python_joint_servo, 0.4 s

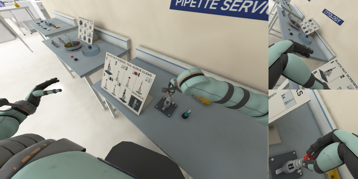R joints 72 41 -60 118 80 -110 110, 457 -39 231, 0 0 -100, 98 19 0, 12, tips 13 26 105, 18 51 105, 3 50 105. L joints -59 32 51 142 92 -16 73, 248 465 329, 86 -50 -9, -49 -87 9, 81, tips 13 10 103, 18 -89 104, 3 -89 105. Torso joints 281. Base. Camera 111 29 624, 59 24 -77, 35 -94 -3
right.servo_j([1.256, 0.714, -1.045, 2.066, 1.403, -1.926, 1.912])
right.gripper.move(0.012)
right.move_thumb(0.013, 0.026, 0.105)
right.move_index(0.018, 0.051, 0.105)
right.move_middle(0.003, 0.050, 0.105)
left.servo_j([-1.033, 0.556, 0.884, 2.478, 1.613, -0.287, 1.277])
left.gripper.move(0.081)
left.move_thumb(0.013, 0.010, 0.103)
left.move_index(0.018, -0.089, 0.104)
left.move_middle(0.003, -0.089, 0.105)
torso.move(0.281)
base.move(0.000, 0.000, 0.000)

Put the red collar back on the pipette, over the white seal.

right.servo_j([1.204, 0.732, -1.016, 1.970, 1.321, -1.810, 1.747])
right.gripper.move(0.000)
right.move_thumb(0.014, 0.037, 0.102)
right.move_index(0.018, 0.044, 0.103)
right.move_middle(0.003, 0.044, 0.103)
left.servo_j([-1.033, 0.556, 0.884, 2.478, 1.615, -0.287, 1.276])
